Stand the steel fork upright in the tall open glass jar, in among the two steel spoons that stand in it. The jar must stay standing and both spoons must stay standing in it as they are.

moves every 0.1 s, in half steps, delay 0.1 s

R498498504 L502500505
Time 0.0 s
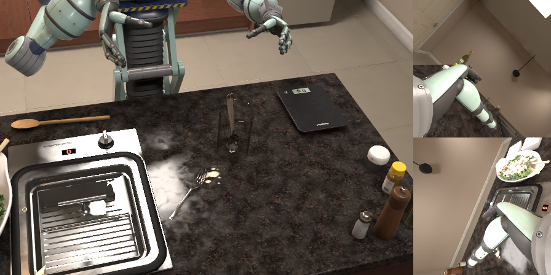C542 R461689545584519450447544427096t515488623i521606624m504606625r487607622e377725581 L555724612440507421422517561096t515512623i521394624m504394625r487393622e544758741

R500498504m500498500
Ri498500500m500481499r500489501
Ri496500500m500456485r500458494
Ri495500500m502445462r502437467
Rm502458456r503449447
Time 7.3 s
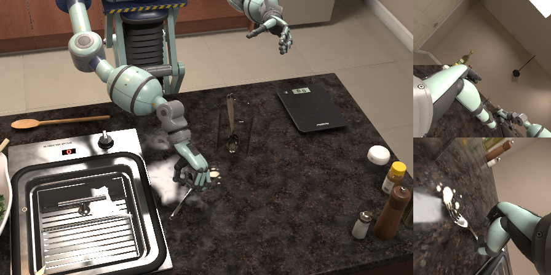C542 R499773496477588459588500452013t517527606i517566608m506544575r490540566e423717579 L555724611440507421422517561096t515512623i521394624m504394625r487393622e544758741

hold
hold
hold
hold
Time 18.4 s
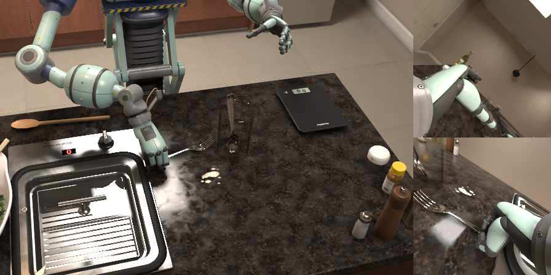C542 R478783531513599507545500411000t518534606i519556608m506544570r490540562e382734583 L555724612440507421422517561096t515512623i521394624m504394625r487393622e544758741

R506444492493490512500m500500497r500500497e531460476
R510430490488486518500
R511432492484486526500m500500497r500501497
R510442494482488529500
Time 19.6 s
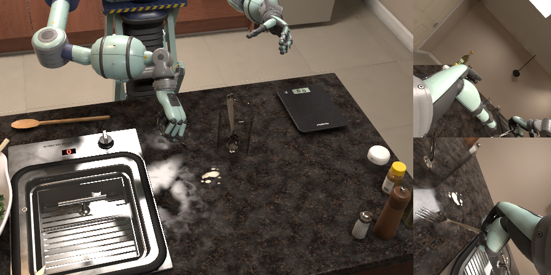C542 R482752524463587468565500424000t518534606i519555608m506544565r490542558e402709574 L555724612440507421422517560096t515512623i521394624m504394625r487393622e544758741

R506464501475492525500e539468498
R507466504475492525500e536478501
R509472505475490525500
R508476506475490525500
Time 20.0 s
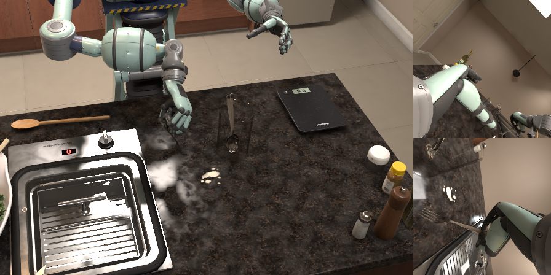C542 R483744523450572451570500428000t518534606i519556608m506544567r490541559e407703574 L555724611440507421422517560096t515512623i521394624m504394625r487393622e544758741

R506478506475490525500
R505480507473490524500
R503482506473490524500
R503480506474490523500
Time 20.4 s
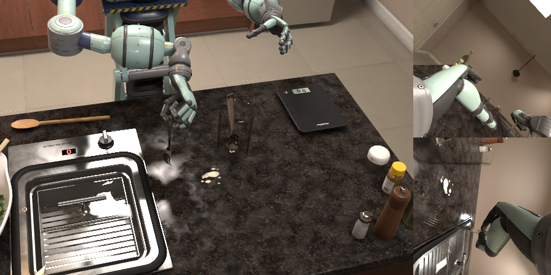C542 R484739523443550435575500434000t518534606i519556608m506544567r490541559e412700574 L555724611440507421422517561096t515512623i521394624m504394625r487393622e544758741

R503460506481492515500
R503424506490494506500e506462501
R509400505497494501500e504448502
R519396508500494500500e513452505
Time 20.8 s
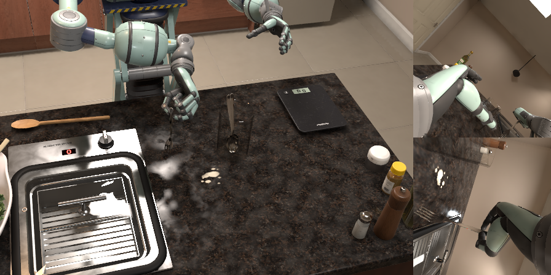C542 R485727523442537427578500438000t518534606i519556608m506544567r490541559e412691574 L555724611440507421422517561096t515512623i521394624m504394625r487393622e544758741

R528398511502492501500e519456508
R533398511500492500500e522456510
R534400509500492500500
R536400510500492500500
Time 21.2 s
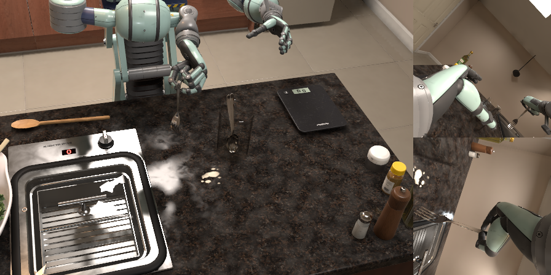C542 R492705525447537424582500443000t518534606i519556608m506544567r490541559e415680576 L555724611440507421422517560096t515512623i521394624m504394625r487393622e544758741

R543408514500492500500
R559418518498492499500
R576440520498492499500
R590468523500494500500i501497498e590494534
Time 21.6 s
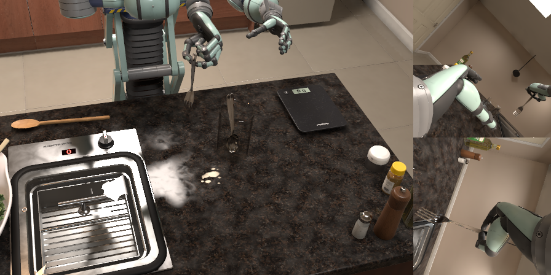C542 R503687527451538421585500447000t518534606i519556608m506544567r490541559e426673581 L555724611440507421422517560096t515512623i521394624m504394625r487393622e544758741

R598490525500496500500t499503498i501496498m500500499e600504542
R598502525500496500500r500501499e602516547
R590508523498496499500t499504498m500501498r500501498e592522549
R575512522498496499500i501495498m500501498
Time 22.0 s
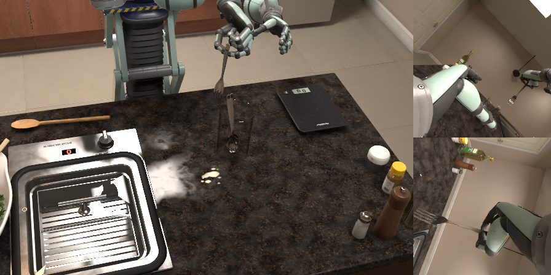C542 R524685531453538420587500450000t518534606i519555608m506544566r490542558e445672591 L555724611440507420422517560096t515512623i521394624m504394625r487393622e544758741

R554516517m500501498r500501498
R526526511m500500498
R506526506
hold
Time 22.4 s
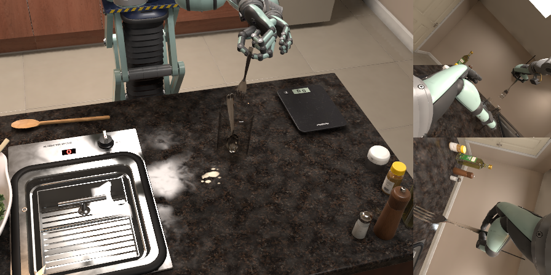C542 R534690534454537419587500451001t517534606i519555608m506545563r490543556e453676595 L555724612440507421422517560096t515512623i521394624m504394625r487393622e544758741

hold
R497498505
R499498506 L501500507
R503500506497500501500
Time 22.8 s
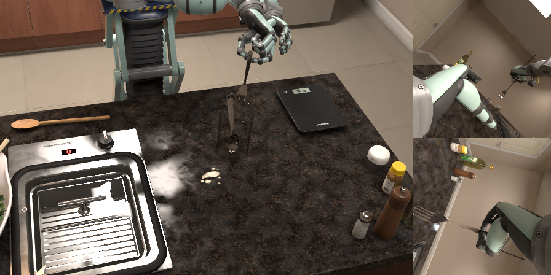C542 R534690534455537419587500451001t517534606i519555608m506545563r490543556e453676595 L555724611440507421422517561096t515512623i521394624m504394625r487393622e544758741

R508506506493500505500
R513518509490500506500
R515532510487500507500
R513546509490498506500
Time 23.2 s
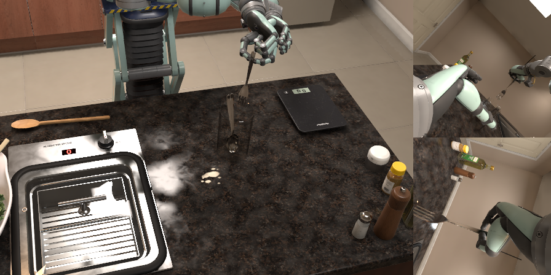C542 R536693534454531417587500451001t517534606i519555608m506545563r490543556e456679597 L555724611440507421422517561096t515512623i521394624m504394625r487393622e544758741

R503558506e516558500
R497566505
R495568504t501504497i500496498
R497564505e512562502
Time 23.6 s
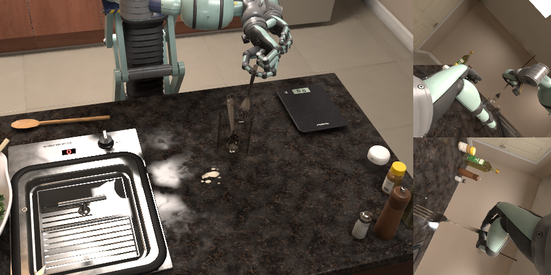C542 R538707534453528416588500452001t517534606i519555608m506545563r490543556e457688596 L555724611440507421422517561096t515512623i521394624m504394625r487393622e544758741

R497566505e510564503
R497568505e510558507
R498564504e512560511
R495562504e514558512
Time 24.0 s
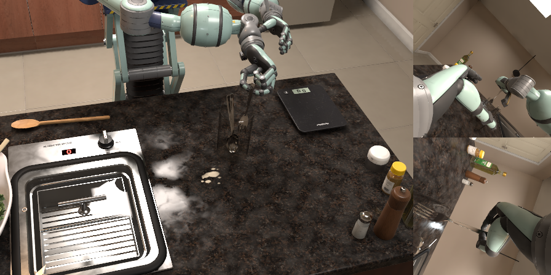C542 R538720535453527416587500452001t517534606i519555608m506545563r490543556e457699596 L555724612440507421422517560096t515512623i521394624m504394625r487393622e544758741

R495562504
R497548505
R497542505
R497530505e512534516
